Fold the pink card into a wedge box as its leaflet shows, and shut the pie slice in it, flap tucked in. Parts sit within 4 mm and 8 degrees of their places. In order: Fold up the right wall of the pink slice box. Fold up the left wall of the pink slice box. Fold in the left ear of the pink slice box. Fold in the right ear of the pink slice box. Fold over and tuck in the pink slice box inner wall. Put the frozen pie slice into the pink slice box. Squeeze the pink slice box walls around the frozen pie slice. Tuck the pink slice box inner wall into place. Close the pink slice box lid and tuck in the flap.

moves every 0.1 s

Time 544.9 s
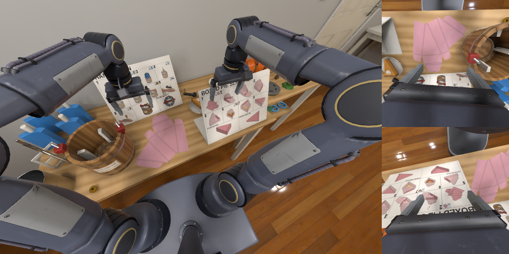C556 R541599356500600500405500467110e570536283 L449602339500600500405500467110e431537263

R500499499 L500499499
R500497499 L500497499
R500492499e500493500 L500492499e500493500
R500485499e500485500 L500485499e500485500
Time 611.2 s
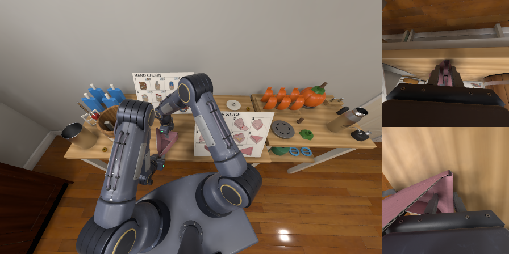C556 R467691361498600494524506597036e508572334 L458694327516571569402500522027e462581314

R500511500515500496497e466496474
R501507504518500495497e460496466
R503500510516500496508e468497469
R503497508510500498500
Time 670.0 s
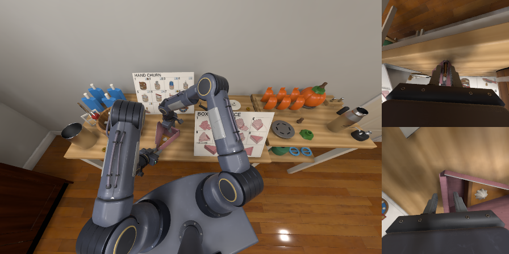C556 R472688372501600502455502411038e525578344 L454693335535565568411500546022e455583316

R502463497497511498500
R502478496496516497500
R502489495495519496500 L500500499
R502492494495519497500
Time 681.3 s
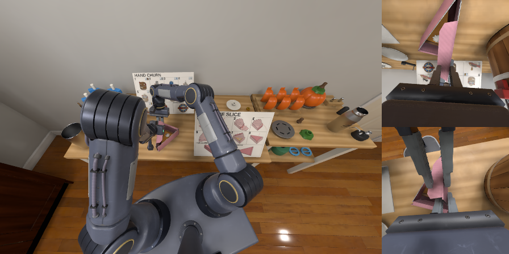C556 R456675367494591458401499512018e513589345 L457664361508575566401500513021e470551289

hold
hold
hold
R500498501501500500500
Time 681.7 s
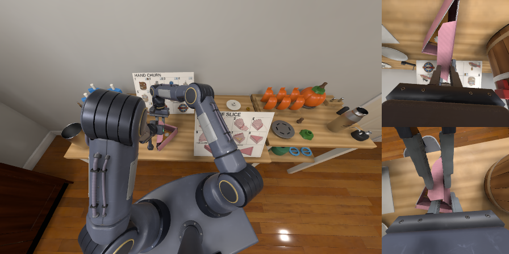C556 R456675367494591458401499512024e513589345 L457664361508575566401500513021e469551289

R501495510504500500500
R503492519508500499486 L501500499500500502500
R504491525509500499500 L506501498501500508500e535509495
R503492523509500499484 L512503497502500515500
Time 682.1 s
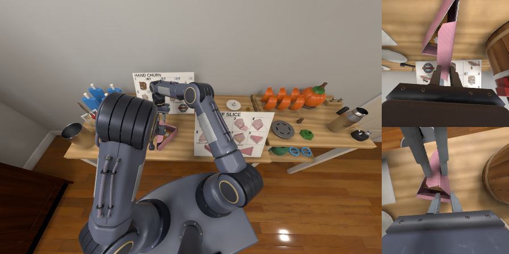C556 R457672375495594467401499512024e513587344 L459665361503574567401493513021e475553288

R503494512508500499500 L515504497502500519500
R501494500506500499484 L514504498502500521500
R500495493504500499500 L512504498503500521500
R500495493504500499495 L512504498503500520500
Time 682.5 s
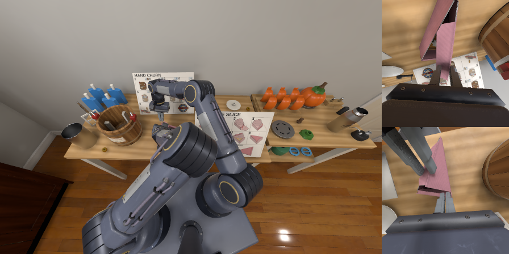C556 R457670376497597475401500512000e512583342 L464667360482570569408464512021e503566279

R500496493504500499500 L512506498503500520500
R500496493504500500500 L511506498503500518500
R500497495 L506504498502500512500
hold
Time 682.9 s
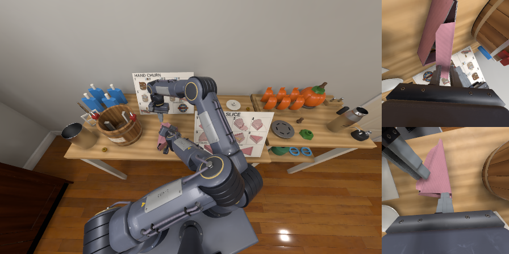C556 R457669375497598479401499512000e513579340 L468669360468562571417445511021e521583268

hold
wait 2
L500500499
R499499498
hold
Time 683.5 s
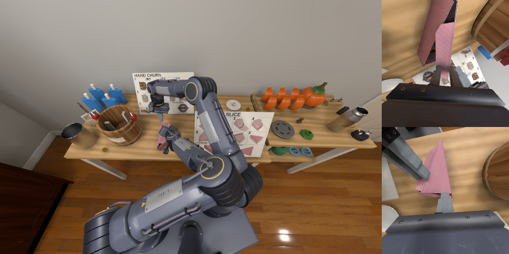C556 R457669374497598479401499512000e513579340 L468669360468562571417445511021e521583267

hold
hold
R496503494501497499500
R492507489501493499500
R491510486500492500500
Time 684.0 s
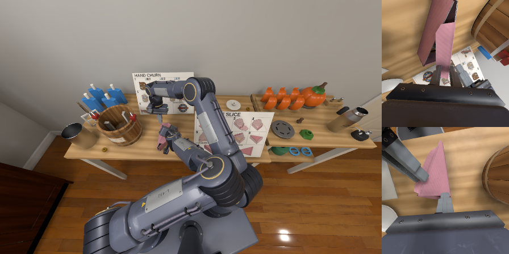C556 R455671372499598480400500507000e511579340 L468669360468562571417445511021e521583267

R494510489500493500500 L499500499500500500508
R498509493
R502508496500498500500
R504506498
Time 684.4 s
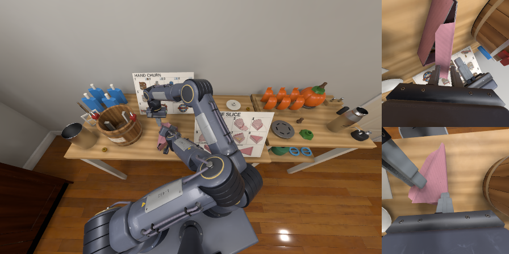C556 R454675369500598479400500501000e510580340 L468669360468562571417445511029e521583268

R504504499
hold
Le497497503
Le496495504
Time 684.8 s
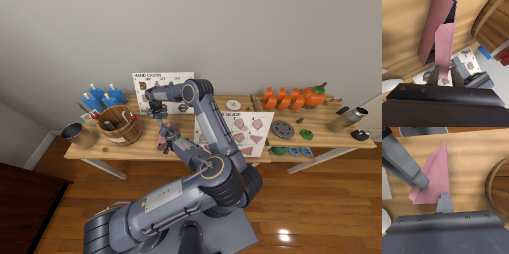C556 R455676369500598479400500500000e510580340 L468669360468562571417445511028e521583268

Le495493505
hold
L498498499502499499500e498499502
L496496500505498498500e502504500
